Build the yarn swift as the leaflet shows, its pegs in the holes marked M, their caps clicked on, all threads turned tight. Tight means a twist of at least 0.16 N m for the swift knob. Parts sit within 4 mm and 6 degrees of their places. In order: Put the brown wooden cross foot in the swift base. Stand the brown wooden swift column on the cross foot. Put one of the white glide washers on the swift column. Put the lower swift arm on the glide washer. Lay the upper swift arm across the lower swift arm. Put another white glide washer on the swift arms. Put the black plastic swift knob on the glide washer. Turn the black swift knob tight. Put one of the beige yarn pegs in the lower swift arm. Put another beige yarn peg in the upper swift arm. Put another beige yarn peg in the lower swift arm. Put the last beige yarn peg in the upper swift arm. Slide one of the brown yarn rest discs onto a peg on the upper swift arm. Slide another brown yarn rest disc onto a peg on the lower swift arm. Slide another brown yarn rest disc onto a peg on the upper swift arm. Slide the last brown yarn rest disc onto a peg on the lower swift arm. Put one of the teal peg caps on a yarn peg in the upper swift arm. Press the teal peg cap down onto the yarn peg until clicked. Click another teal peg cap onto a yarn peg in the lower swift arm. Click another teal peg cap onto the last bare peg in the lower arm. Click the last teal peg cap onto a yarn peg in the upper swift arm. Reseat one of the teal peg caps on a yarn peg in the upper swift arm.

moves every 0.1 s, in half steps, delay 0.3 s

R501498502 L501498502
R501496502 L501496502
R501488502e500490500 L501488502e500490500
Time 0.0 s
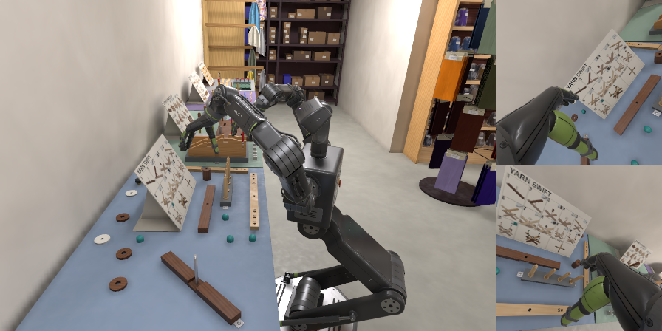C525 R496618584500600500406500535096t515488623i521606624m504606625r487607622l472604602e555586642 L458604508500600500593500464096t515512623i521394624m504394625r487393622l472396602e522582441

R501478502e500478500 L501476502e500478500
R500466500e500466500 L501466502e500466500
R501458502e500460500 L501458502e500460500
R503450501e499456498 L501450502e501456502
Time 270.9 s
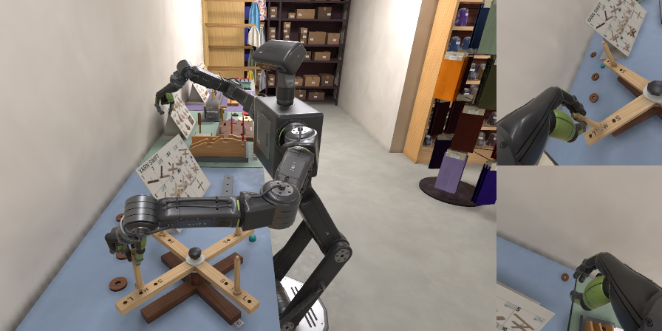C525 R402601613500600500402500519022t515528624i524565625m507565625r490540566l478539560e479582656 L430638404497600503570504428008t515464624i523441625m506441625r490457556l478458551e517596404

L503508501t501491498m499506498
L503512501
L503514501
L501512502
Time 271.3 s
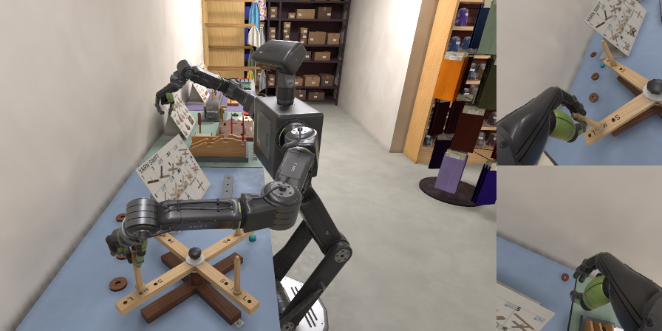C525 R403600613500600500402500519022t515528624i524565625m507565625r490540566l478539560e479582656 L430639404496600503570505428008t515464624i523441625m506441625r490457556l478458551e517596404

L500510500
L502506499
hold
hold
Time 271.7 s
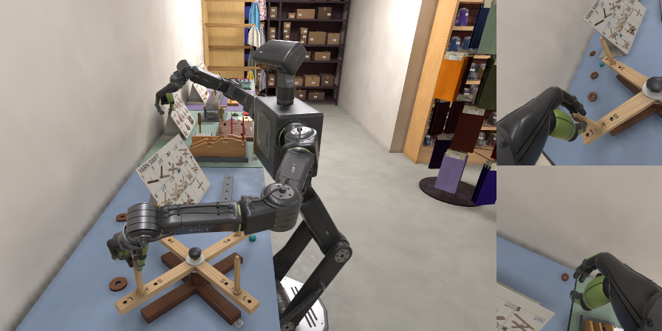C525 R403600613500600500402500519022t515528624i524565625m507565625r490540566l478539560e479582656 L430643404496600503570505428008t515464624i523441625m505441625r490457556l478458551e517598404

L503498501
hold
Lt500495499i500502500m500502499
Lt500501500i500501500m500501500
Lt500502500i500498500m500498500
Lt500504500i500496500m500496500
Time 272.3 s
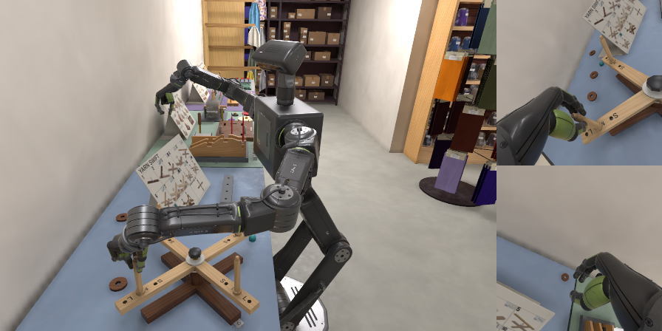C525 R403600613500600500402500519022t515528624i524565625m507565625r490540566l478539560e479582656 L430643404496600503570505428008t515464624i523441625m505441625r490457556l478458551e517598404

Lt500505500i500493500m500494500r500501502l500501501
Lt500505500r500502506l501503503
Li500498500m501497500r500501504l501502506
L503496501r500502506l501501504
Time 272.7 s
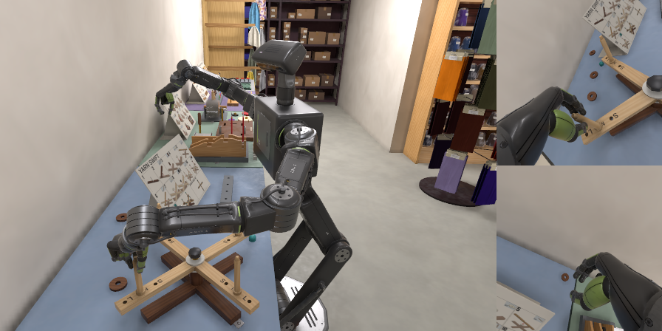C525 R403601613500600500402500519022t515528624i524565625m507565625r490540566l478539560e479582656 L430643404496600503570505428014t515468624i524439625m505438625r490457556l478458551e517598404

Lr500501505l500500502
Ll500500502
hold
Li500499500r500500501
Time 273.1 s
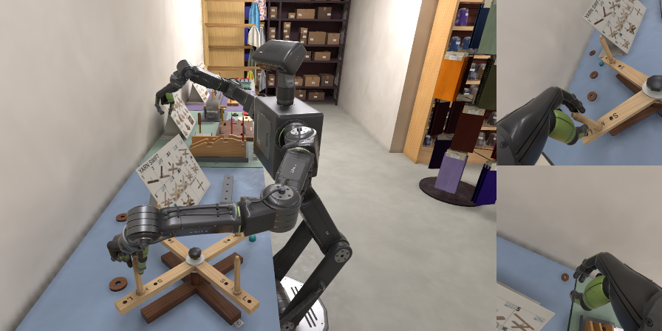C525 R403601613500600500402500519022t515528624i524565625m507565625r490540566l478539560e479582656 L430643404496600503570505428022t515472624i524435625m506434625r490459562l479460556e517598404

Ll500500502
Rt501499500i500502501
Rt500490502i499512503m499494496 Lr500500501
Rt500476502i497526502m498480476
Rt500467500i494532499m499478459 Ll501501501
Rt501469497i495528496m500487461
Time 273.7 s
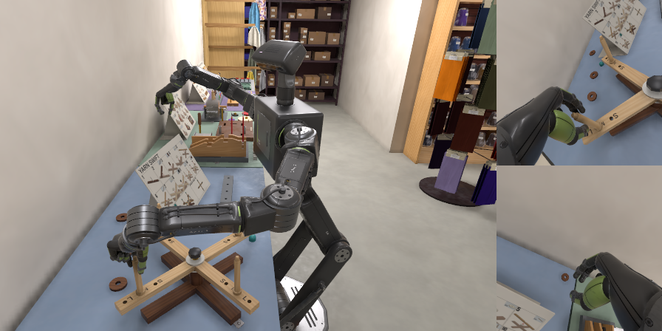C525 R403601613500600500402500519025t515526625i524569626m506564624r490540566l478539560e479582656 L430643404496600503570505428022t515472624i524434625m506434625r490459566l478460559e517598404

Ri496516496m501498474
Ri496506498m501499491
Rt500497499m501500495
hold
